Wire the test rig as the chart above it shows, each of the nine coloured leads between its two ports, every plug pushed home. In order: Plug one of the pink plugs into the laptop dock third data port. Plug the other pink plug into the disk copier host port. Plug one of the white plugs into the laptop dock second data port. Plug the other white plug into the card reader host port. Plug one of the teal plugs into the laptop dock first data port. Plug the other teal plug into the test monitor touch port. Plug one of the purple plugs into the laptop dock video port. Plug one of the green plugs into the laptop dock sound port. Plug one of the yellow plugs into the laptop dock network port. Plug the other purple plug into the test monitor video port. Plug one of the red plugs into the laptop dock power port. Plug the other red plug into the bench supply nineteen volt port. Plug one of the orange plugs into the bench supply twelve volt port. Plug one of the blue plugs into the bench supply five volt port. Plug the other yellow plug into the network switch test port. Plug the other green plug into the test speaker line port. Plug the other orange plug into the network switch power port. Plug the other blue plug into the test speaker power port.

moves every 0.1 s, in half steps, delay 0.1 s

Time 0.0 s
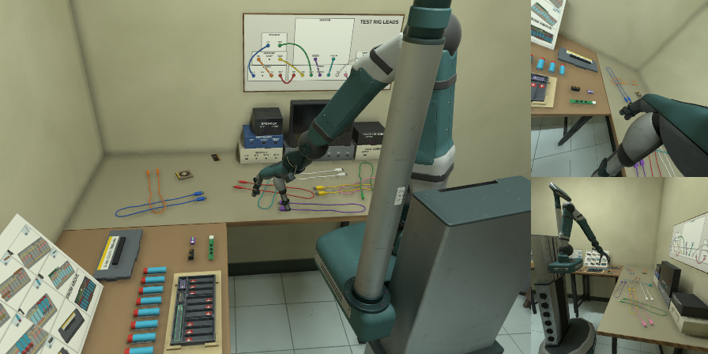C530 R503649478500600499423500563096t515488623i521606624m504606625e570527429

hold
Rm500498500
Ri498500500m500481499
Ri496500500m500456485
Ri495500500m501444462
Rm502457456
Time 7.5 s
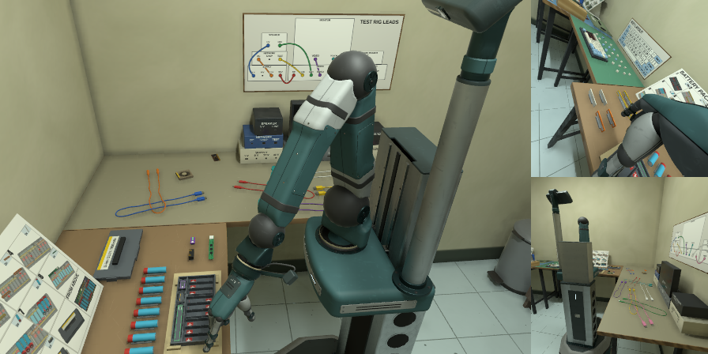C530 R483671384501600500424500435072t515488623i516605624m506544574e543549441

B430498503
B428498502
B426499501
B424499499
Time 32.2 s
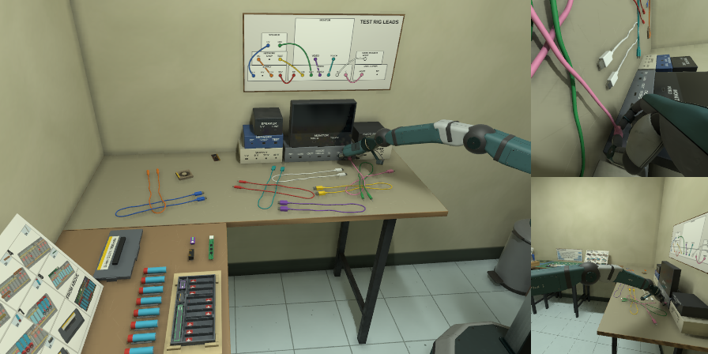C530 R596694631510574567401504510005t517533606i518561609m506545563e674624533

R511498512
R511500512
R511500512500502500500
R512502511
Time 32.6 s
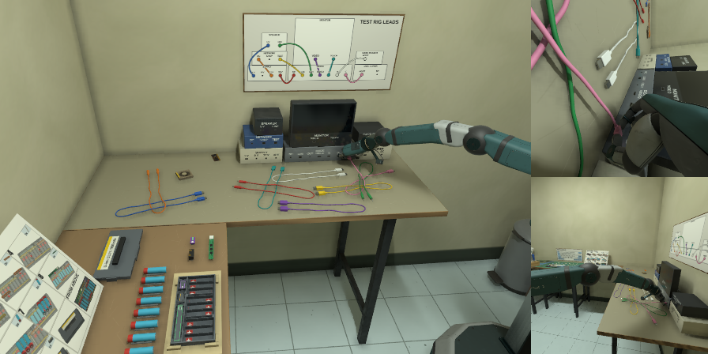C530 R595694631510574567401504510005t518533606i518561609m506545562e674625533

hold
hold
R507500507
R503500503t501508497i502488494
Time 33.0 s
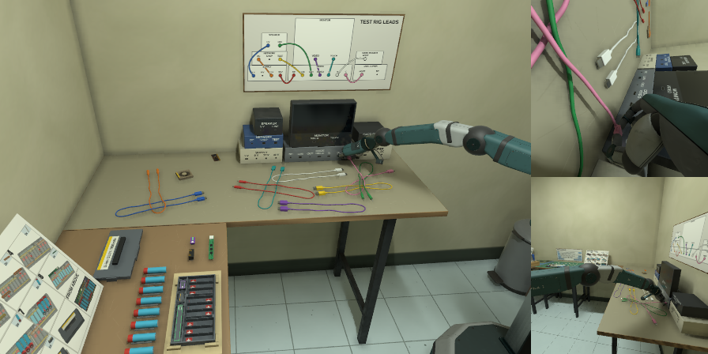C530 R596694631510574567401504510005t518533606i518562609m506545562e674625533

R501500501500500500500t500503499i500496498
Rt500499500i500501500
Rt500496501i500503500
Rt500495502i500504500
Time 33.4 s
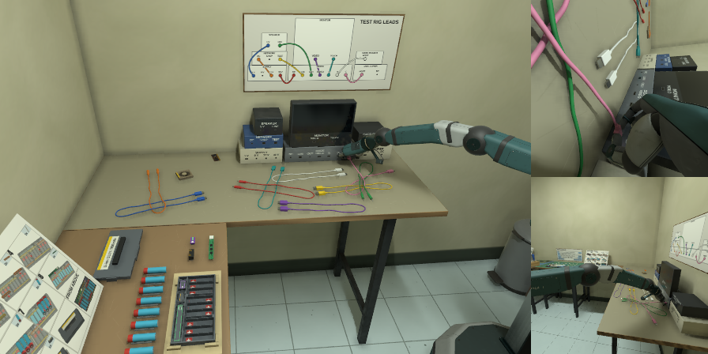C530 R596694631510574567401505510005t518533606i518562609m506545562e674625533

R500500500
R499500499t500499499m500499502
Rt500500499i500500499m500499505
Rm500499506
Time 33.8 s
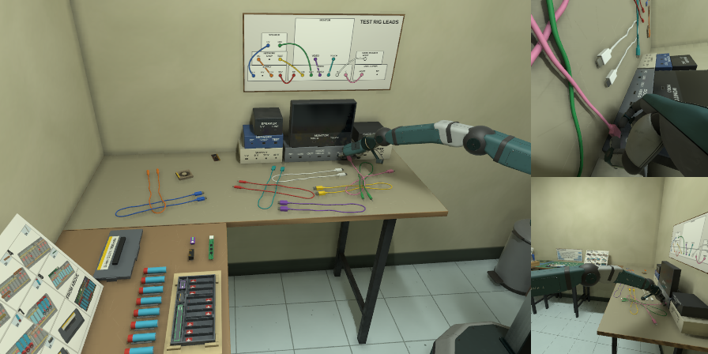C530 R596694632510574567401504510012t518529607i518566609m506545563e675625533

Rt499500500m500500506
R501500501m500500506
Rm500500505
Ri499500499m500499504
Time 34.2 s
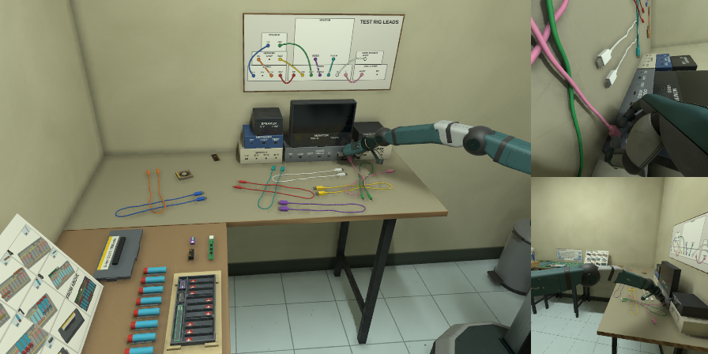C530 R596694632510574567401504510011t518529606i518565608m506544570e674625533

R501500499
R504506490m500500501
R506512481
R508514475
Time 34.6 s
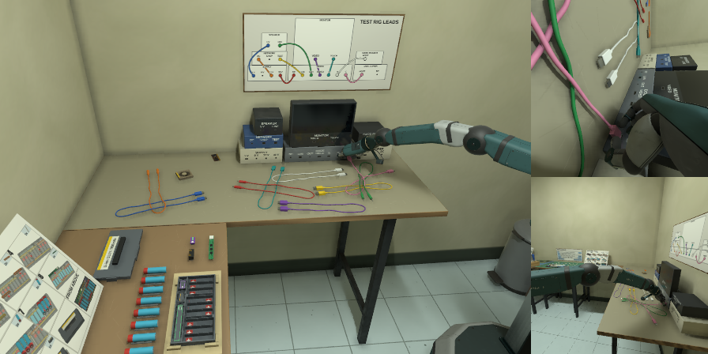C530 R596695631510574567401504510010t517529606i517565608m506543574e675624533

R508514475500498500500
hold
R502504494
hold
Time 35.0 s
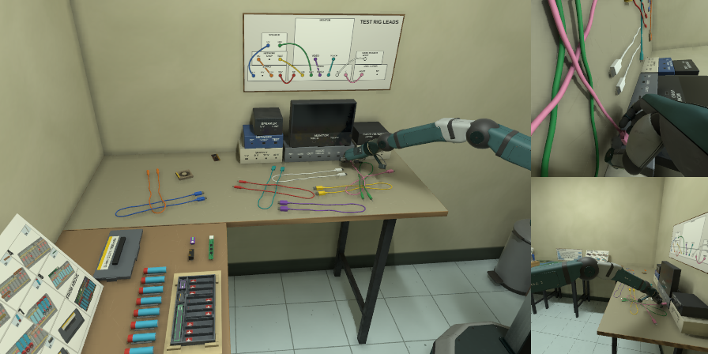C530 R597697627509574567401504509010t517529606i517565608m506544574e675618532

hold
hold
Rt500505500i500495500
R499502501
hold
